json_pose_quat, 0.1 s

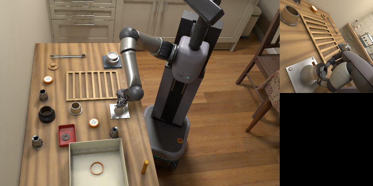R 421 -270 73, -1 0 -100, -68 -73 1, 6, tips 15 25 90, 15 50 92, 6 37 53, -8 35 47. Base. Camera 1262 -54 1164, -65 -10 -75, -30 94 13
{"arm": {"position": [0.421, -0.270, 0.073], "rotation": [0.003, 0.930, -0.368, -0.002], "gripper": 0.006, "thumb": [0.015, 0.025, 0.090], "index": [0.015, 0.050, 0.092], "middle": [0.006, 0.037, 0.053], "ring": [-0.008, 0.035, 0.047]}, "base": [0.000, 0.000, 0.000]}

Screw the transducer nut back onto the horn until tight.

{"arm": {"position": [0.423, -0.269, 0.072], "rotation": [0.003, 0.771, -0.637, 0.001], "gripper": 0.000, "thumb": [0.015, 0.028, 0.088], "index": [0.017, 0.043, 0.088]}}
